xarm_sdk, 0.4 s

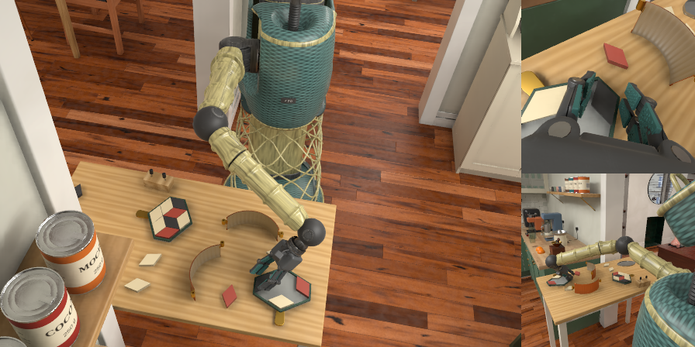R 972 -99 930, 29 -62 -73, -91 -42 0, 52. Camera 1868 -182 2456, -66 4 -75, 0 100 5
arm.set_servo_cartesian([972.5, -99.5, 929.8, -180.0, -42.9, -65.0])
arm.set_gripper_position(395)

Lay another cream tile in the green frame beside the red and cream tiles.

arm.set_servo_cartesian([973.7, -115.9, 966.5, -180.5, -43.1, -64.2])
